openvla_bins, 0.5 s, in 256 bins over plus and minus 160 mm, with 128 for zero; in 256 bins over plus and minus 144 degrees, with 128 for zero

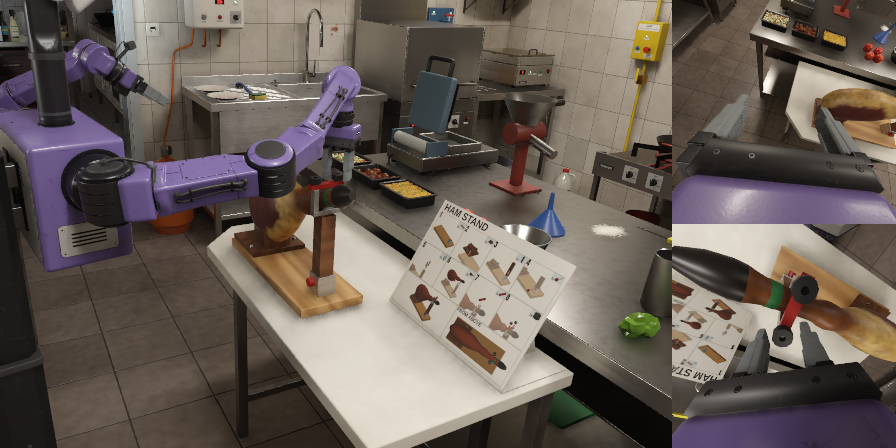R 3 -121 1427, -4 92 39, -91 -20 37, 44. L -530 -374 1743, 63 38 68, 60 33 -73, 94. Base. Camera 774, 4 -92 -38

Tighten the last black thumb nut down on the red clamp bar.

128 128 128 130 79 107 119 128 128 128 128 128 128 254 128 128 128
